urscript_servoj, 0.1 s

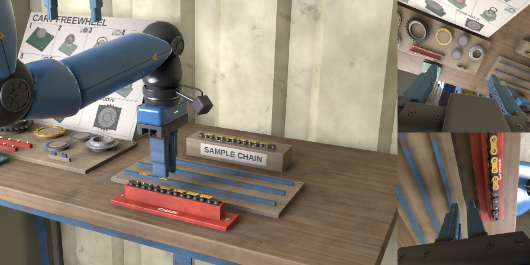R joints 20 2 98 0 -100 -100, 424 -342 51, 0 -1 -100, -99 17 0, 16. L joints -28 50 65 0 -115 28, 616 -67 294, 0 0 -100, 0 -100 0, 94. Torso joints 806. Base. Camera -433 -676 420, 91 29 -31, 30 -95 0
servoj([0.3465, 0.0285, 1.7104, -0.0075, -1.7384, -1.7480]) # right
rq_move(210) # right
servoj([-0.4857, 0.8776, 1.1310, -0.0005, -2.0085, 0.4857]) # left
rq_move(0) # left
set_torso([0.806])
set_base([0.000, 0.000, 0.0000])

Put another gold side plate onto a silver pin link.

servoj([0.3011, 0.0743, 1.6278, -0.0037, -1.6975, -1.7018]) # right
servoj([-0.4868, 0.8733, 1.1422, -0.0007, -2.0144, 0.4867]) # left
